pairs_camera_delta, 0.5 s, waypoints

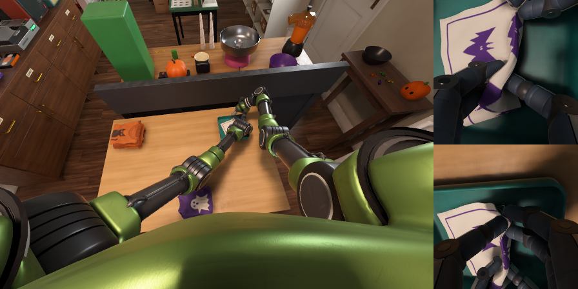R 140 -179 998, -20 43 88, 97 -2 23, 0, tips 0 -6 142, 12 7 145, -12 6 145. L 138 -100 973, -24 -5 97, 97 -2 24, 0, tips 0 5 140, 12 -9 145, -12 -9 144. Base. Camera 862, 0 -44 -90

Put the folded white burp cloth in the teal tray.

R: position x=+2 y=-4 z=+2 rotation rx=+1.1 ry=+0.0 rz=+0.0 grip=+6 thumb thumb_x=+0 thumb_y=-8 thumb_z=+3 index index_x=+0 index_y=+6 index_z=+2 middle middle_x=+0 middle_y=+7 middle_z=+2 | L: position x=+0 y=-4 z=+2 rotation rx=+0.3 ry=+0.1 rz=+0.0 grip=+5 thumb thumb_x=+0 thumb_y=+10 thumb_z=+4 index index_x=+0 index_y=-5 index_z=+1 middle middle_x=+0 middle_y=-5 middle_z=+2 | base forward=+0 left=+1 turn_left=+0.0
